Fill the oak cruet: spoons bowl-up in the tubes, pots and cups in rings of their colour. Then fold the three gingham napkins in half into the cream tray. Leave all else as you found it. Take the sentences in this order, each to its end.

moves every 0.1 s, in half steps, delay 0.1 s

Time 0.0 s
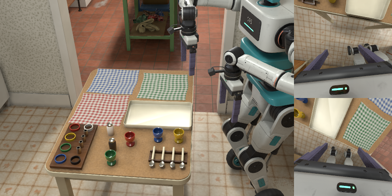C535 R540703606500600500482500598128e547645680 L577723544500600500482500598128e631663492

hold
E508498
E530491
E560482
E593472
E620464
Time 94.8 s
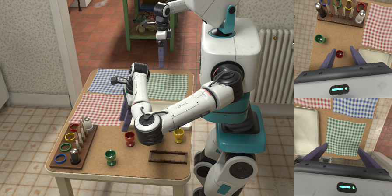C535 R512710638500600500514500599128e564655690 L467727529467595497486498599061e497671456

L519546488497514503500
L508562495
L501554498
L500536500
L500518500
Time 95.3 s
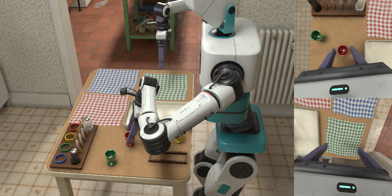C535 R512710638500600500514500599128e564655690 L471738527465594498495500600064e500676453

L500504500
hold
hold
L500500500500500500496
hold
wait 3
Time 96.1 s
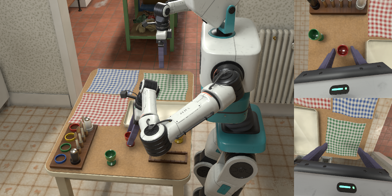C535 R512710638500600500514500599128e564655690 L471741527465594498495500600060e500677453

L500500500500500500496
hold
L500500500500500500496
hold
L500500500500500500496
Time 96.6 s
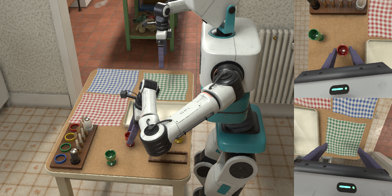C535 R512710638500600500514500599128e564655690 L471741527465594498495500600052e500677453

hold
L500500500500500500496
hold
L500500500500500500496
hold
L500500500500500500496
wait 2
L500482500500500500505
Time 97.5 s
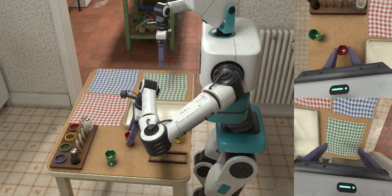C535 R512710638500600500514500599128e564655690 L471741527465594498495500600044e500677453

L498460499
L496442500
L492434505
L474438514501504498500
L456448522501506498500
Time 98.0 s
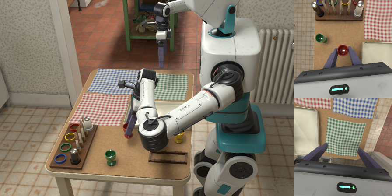C535 R512710638500600500514500599128e564655690 L468726528466594499496500600044e497670454

L445458529500508500500
L440466531499510502500
L437470532499510502500
L437468532502508501500
L440468531502508501500
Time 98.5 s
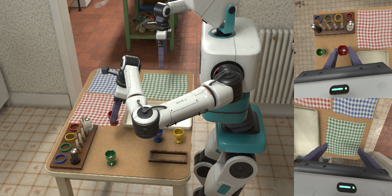C535 R512710638500600500514500599128e564655690 L453717536467594501504500600044e493665462

L440468531499510502500
L437472532499510502500
L436474530502508501500
L432482524
L428490520
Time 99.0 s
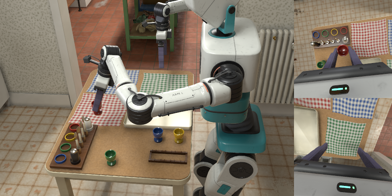C535 R512710638500600500514500599128e564655690 L434709545467594505512499599044e487660475

L427498518499500502500
L425500517
L425500517
L428504516
L438520513
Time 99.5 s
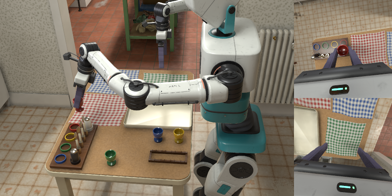C535 R512710638500600500514500599128e564655690 L413709550468595504512499599044e485657492

L449540511
L470560506
L491572501
L501572498
L503562499
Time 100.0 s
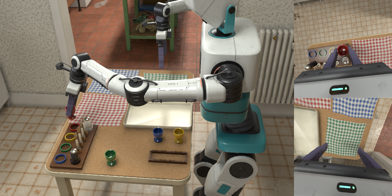C535 R512710638500600500514500599128e564655690 L407724552467594504512500599044e485664499

L502546501
L500530500
L502516501
L500504500
hold
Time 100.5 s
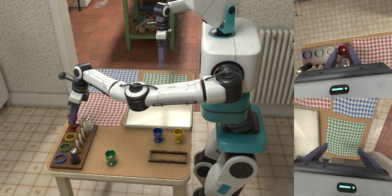C535 R512710638500600500514500599128e564655690 L407732551467594504512500599044e486667499

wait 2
L502502501
L502506501
L501508498
L500508500
L500508500
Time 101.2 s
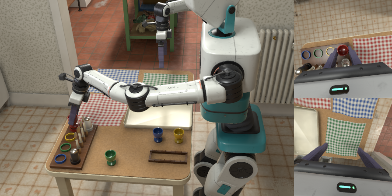C535 R512710638500600500514500599128e564655690 L407733552467594504512500599044e486668499

L500508500
L500508500
L500508500
L500508500
L500508500
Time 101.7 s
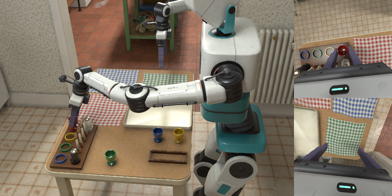C535 R512710638500600500514500599128e564655690 L407736551467594504512500599044e486669499

hold
hold
L500502500500500500510
L500502500500500500509
hold
hold
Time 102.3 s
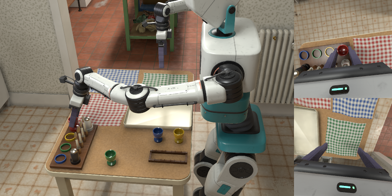C535 R512710638500600500514500599128e564655690 L407736551467594504512500599053e486669499

hold
hold
L502478501
L504456501
L504436500
L507424498
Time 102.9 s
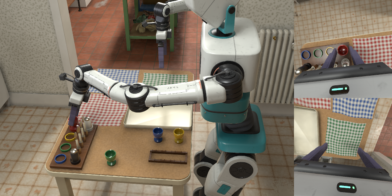C535 R512710638500600500514500599128e564655690 L407730552466594504512500599053e485665498

L510416497e498466489
L516420497500500500503e499472485
L539444493500492500500
L565470486500484500505
L579488482501480498500
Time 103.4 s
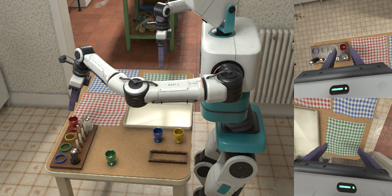C535 R512710638500600500514500599128e564655690 L414711550466594503508500600055e485659489

L583498484501480498500
L583506484499482497500
L581508483499482497500
L576512483499476497500
L574514485499470497503
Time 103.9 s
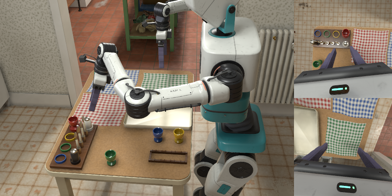C535 R512710638500600500514500599128e564655690 L435710546465594498491499600058e487660479

L576516485501468498500e503500486
L581516483501468498500e502482488
Re500498500 L583516482499468497500e502464490
L585518484499468497500e501460496
L585518484501468498500e502456501
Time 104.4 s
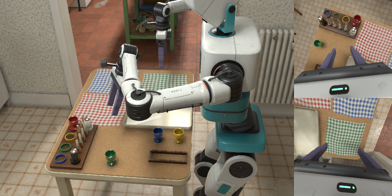C535 R512710638500600500514500599128e564655690 L459714541468594487460499592061e487655475

L585516482501468498500e502460501
L585514482499468497500e500464511
L585516484499468497500e499472515
L584516486501468498500e500470517
L585516484501468498500e499480521
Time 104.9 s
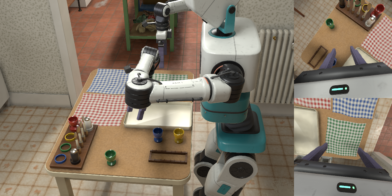C535 R512710638500600500514500599128e564656690 L480718536473594478436499577061e488647477

L585516482499468497500e495498519
L585516484501468498500e495502524
L584514486501468498500e499482532
L585514484501466498503e499482532
L583514484501466498500e498498529
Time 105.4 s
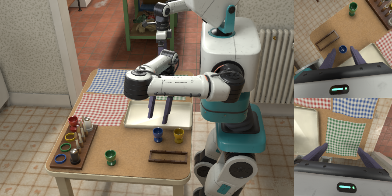C535 R512710638500600500514500599128e564655690 L506723532482594471414499552061e487642485

L578518486501470498500
L565526490501476498500
L548538492498482499500
L525552494498490499500
L511560500501496498500
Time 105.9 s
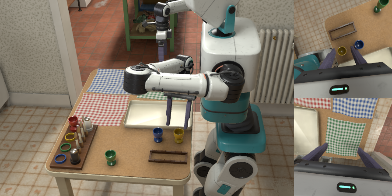C535 R512710638500600500514500599128e564656690 L523729528489594467405499531064e486647493

L502550501
L499534502
L499516502
L500504500
hold
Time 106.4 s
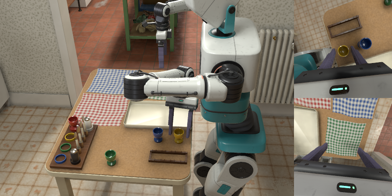C535 R512710638500600500514500599128e564656690 L524740528490594467404500529064e485654495

hold
L500500500500500500496
hold
hold
L500500500500500500496
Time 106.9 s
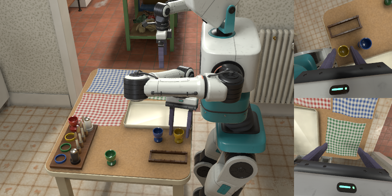C535 R512710638500600500514500599128e564656690 L524740528490594467404500529060e485654495

hold
L500500500500500500496
hold
L500500500500500500496
hold
